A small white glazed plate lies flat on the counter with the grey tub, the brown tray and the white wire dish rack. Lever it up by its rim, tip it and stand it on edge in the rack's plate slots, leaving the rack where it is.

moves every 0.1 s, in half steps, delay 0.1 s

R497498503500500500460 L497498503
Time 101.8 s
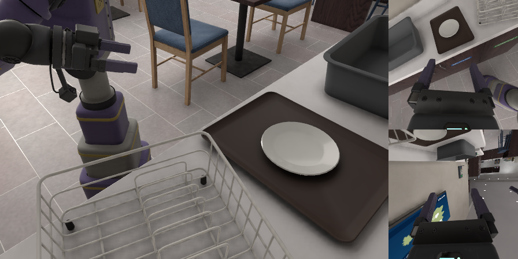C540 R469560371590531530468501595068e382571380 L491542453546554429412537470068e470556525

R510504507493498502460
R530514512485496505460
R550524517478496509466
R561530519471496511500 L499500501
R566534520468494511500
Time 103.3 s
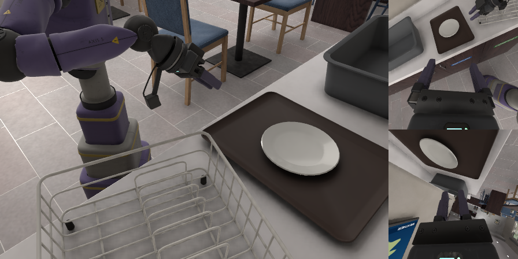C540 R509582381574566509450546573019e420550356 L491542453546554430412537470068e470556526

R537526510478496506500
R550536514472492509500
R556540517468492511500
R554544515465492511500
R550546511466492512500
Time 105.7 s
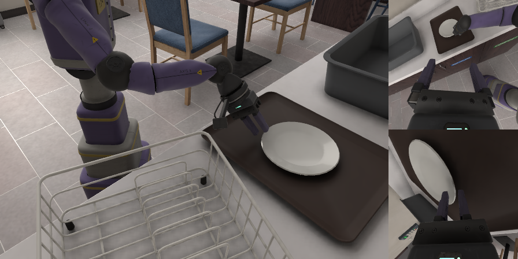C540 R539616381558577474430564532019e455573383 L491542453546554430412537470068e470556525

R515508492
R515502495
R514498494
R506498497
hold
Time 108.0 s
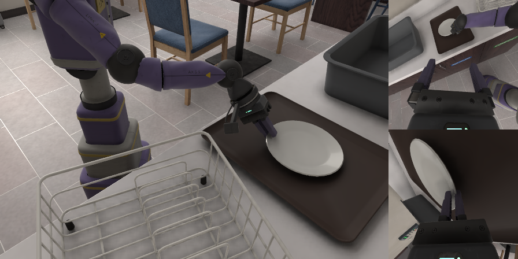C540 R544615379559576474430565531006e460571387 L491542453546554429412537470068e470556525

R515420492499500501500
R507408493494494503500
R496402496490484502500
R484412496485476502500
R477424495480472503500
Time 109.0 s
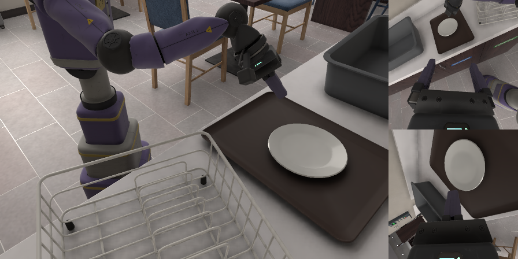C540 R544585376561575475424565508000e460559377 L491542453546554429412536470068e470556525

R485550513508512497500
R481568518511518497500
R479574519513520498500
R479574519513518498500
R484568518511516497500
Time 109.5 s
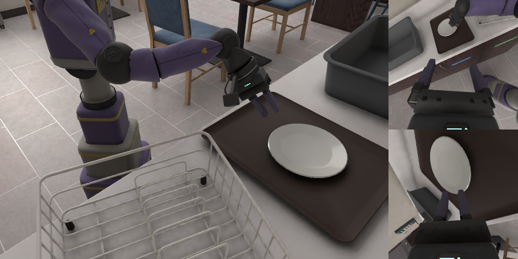C540 R541601379559576474428565524019e457566379 L491542453546554430412537470068e470556525

R497562509507510498500
R511556497
R515542492
R514526494
R514514494
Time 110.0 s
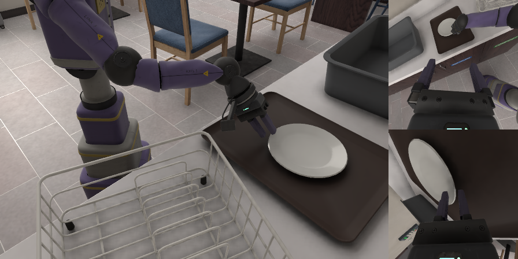C540 R543616379558577474430564532019e458572386 L491542453546554430412537470068e470556525

R517506494
R517502494
R513498495
R504496498
R497494500
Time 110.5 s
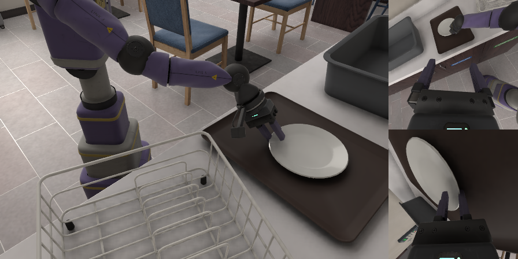C540 R548618377558577474430564532019e464569392 L491542453546554430412537470068e470556525

hold
hold
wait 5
R493496502500500500481
hold
hold
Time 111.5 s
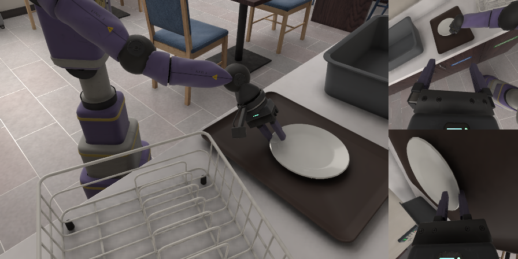C540 R548618377558577474430564531019e465568392 L491542453546554429412537470068e470556525

hold
hold
hold
R496486502
R501468499
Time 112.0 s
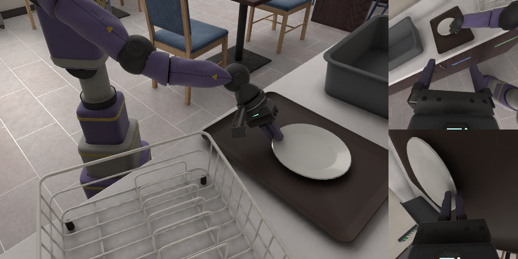C540 R548618377559576473430565531008e465568392 L491542453546554429412537470068e470556525

R510448495
R514428494
R508414494499496501500e512464484
R493404496493490502500e499468466
R474406498487482502500
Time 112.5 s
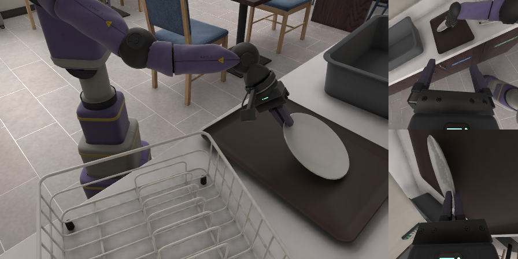C540 R551603376559576474430564530004e466563389 L491542453546554429412536470068e470556525

R462414500483474503500
R456426497479468505500
R456434494477468504500
R454438490479468502500
R453442483479468502500
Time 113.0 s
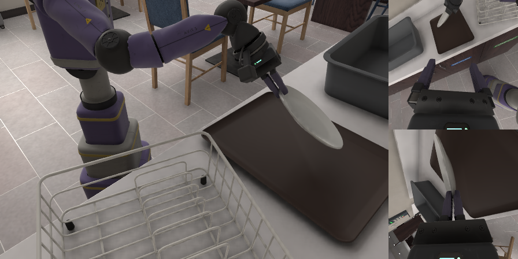C540 R542581375562575476423564502003e458558375 L491542453546554429412537470068e470556525

R453446478477468504500
R452448475477468504500
R451450473477468504500
R449454469477470504500
R449458466479470502500
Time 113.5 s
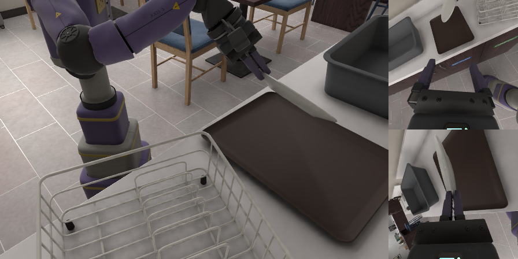C540 R529567368565573481426557466003e447551364 L491542453546554429412537470068e470556525

R449460463479468502500
R449464461477468504500
R449468458477470504500
R449472458479470502500
R449474455479468502500
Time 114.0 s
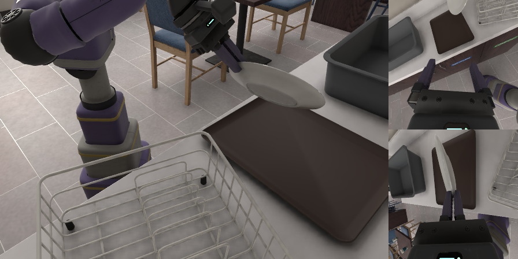C540 R516558358567573486438544435003e431542356 L491542453546554429412537470068e470556526

R447478454477468504500
R448480454477470504500
R449484455479470502500
R449488455479470502500e461476504
R449490455477470504500
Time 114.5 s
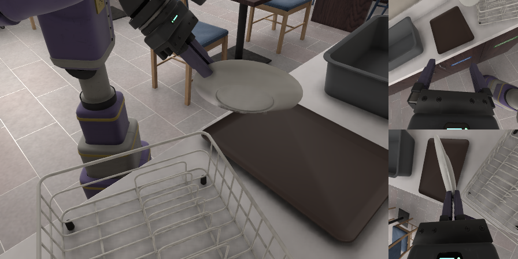C540 R502553346567574493461527412003e415529356 L491542453546554429412537470068e470556526

R449494455477468504500
R449496455477468504500
R449498458477470504500
R451502459477470504500
R453506462477470504500
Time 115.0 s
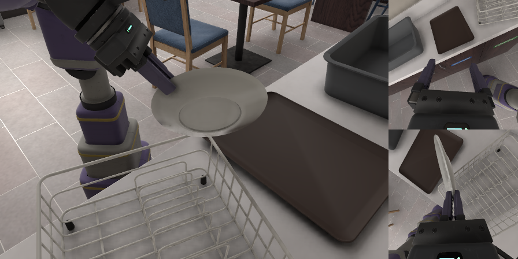C540 R488552333565576498489507401003e407526357 L491542453546554429412537470068e470556526

R456508468479470502500
R459508473482472502500
R465508476483478503500
R471506481486482503500
R480504489492486500500
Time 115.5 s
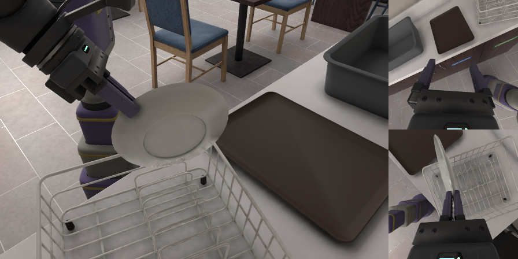C540 R477555324563578500515488402003e403527358 L491542453546554429412537470068e470556526

R489500498496494499500
R496498502
hold
hold
hold
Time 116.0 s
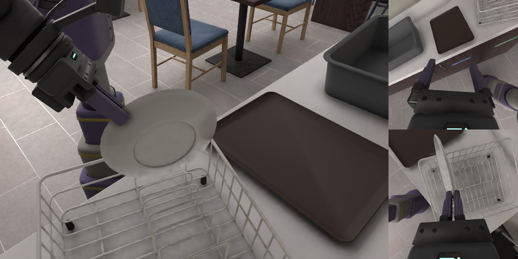C540 R475555322562578501521484404003e403527358 L491542453546554430412537470068e470557526

hold
R499498504
R502498504
hold
R497498503
hold
R496500504
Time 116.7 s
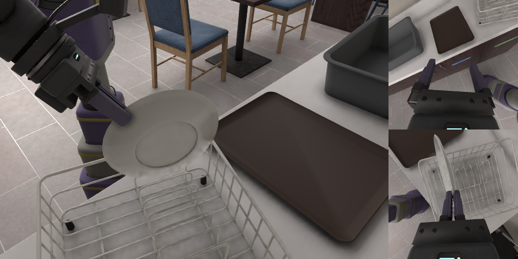C540 R475556322562579501521485403003e403527358 L491542453546554430412537470068e470556526

R496512502
R496528502
R496540504
R495548506
R495554506500498500500
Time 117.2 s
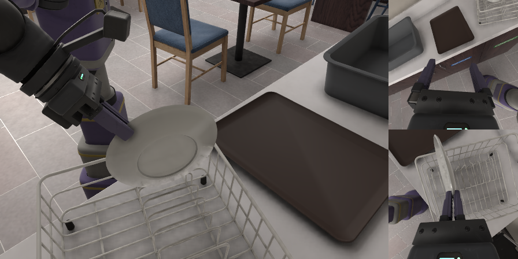C540 R475563322562578501521484404003e402528358 L491542453546554430412537470068e470556526

R496554507
R496550507503500500500
R495544506
R494534503504500501500
R496524504
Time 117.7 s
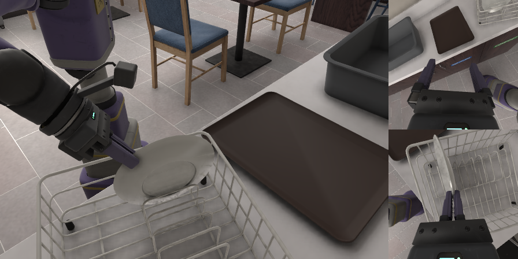C540 R475578323562578502522486403003e402531357 L491542453546554429412537470068e470556526

R497516503503500500500
R497510503503500500500
hold
hold
hold
R497500503499500501531
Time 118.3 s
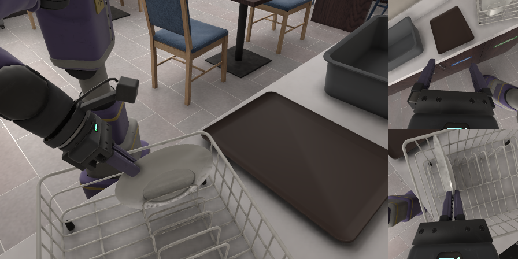C540 R475582323562579504522488403003e404532357 L491542453546554430412537470068e470557526

hold
hold
R499500501
hold
hold
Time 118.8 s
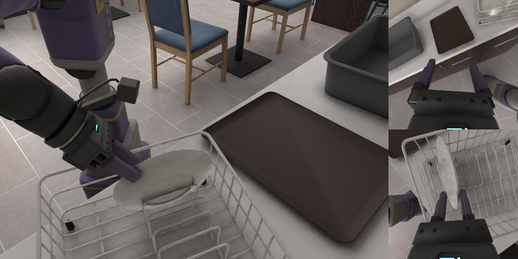C540 R475582323561579504522488403033e404532357 L491542453546554430412537470068e470556526

R492488503
R482472502
R472458501
R467448500
R465442500
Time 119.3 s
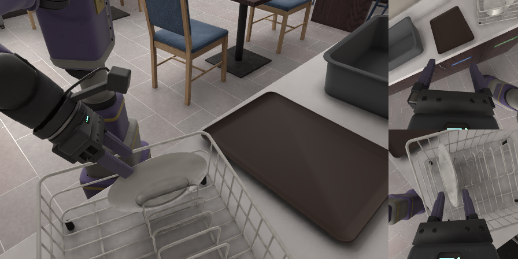C540 R471577323561579504522488403034e401530358 L491542453546554429412537470068e470556526

R465440500
R467444500
R470452500
R479464502
R490482502
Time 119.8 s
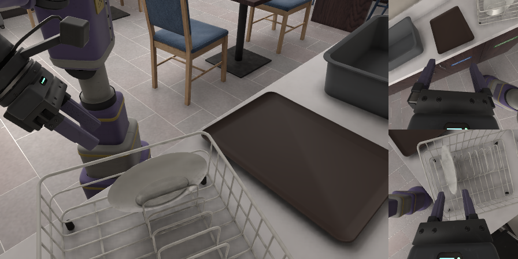C540 R463562322561579504522488403034e395526361 L491542453546554429412537470068e470557526

hold
hold
hold
hold
hold
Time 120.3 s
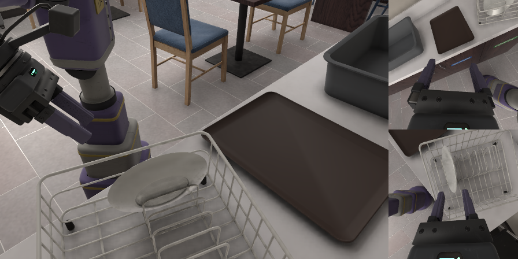C540 R462560322561579504522488403034e394526361 L491542453546554429412537470068e470557526

hold
hold
hold
hold
hold
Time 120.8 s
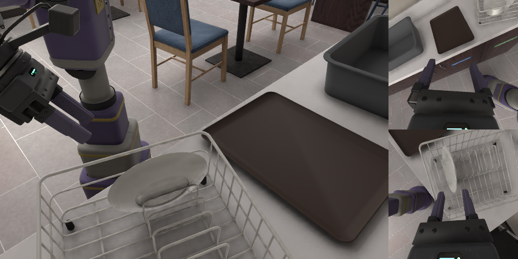C540 R462560322561579504522488403034e394526361 L491542453546554430412537470068e470557526

done
